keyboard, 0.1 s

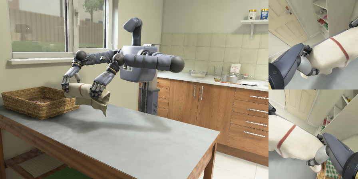R -353 264 1201, 16 99 -7, -57 3 -82, 77, tips 11 1 125, 20 95 124, 4 91 125, -12 87 121, -27 89 109. L -189 261 1088, -19 96 18, 57 -4 82, 61, tips 11 -8 124, 20 -86 125, 4 -82 125, -12 -78 122, -27 -80 109. Base. Camera 463, 1 21 98, 100 -4 0

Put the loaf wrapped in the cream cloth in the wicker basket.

R> a3 r4 w2 x15 L> a3 r4 w2 x16 thumb 0 -4 -1 index 0 2 0 middle 0 1 0
